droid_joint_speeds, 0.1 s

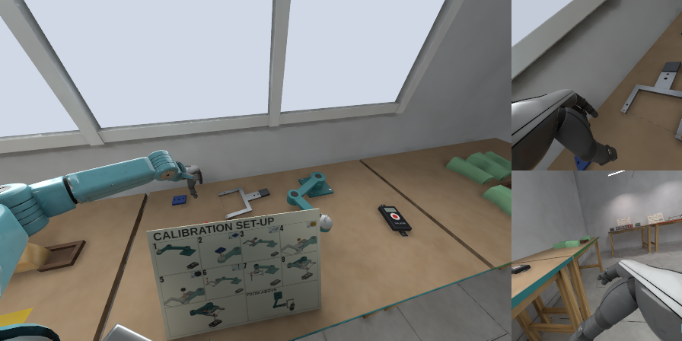R joints -54 14 22 107 55 13 41, 209 -463 9, 79 21 -58, 34 -93 12, 96, tips 15 -12 123, 21 106 124, 4 106 125. L joints 59 66 -67 96 47 -53 58, 543 395 127, 3 -8 -100, -96 -28 0, 43, tips 15 -7 125, 15 -86 126, 6 -43 74. Torso joints 350. Base. Head 17 39. Camera 136 25 618, 75 23 -63, 29 -96 0

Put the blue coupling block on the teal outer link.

[0.00, 0.00, 0.00, 0.00, 0.00, 0.00, 0.00, 0.00, 0.000, 0.000, 0.000, 0.000, 0.000, 0.000, 0.000, 0.000, 0.000, 0.07, -0.25, -0.11, -0.28, -0.50, -0.45, 0.01, 0.55, 0.000, 0.000, 0.000, 0.000, 0.000, 0.000, 0.000, 0.000, 0.000, 0.000, 0.000, 0.000, 0.00, 0.00, 0.00]
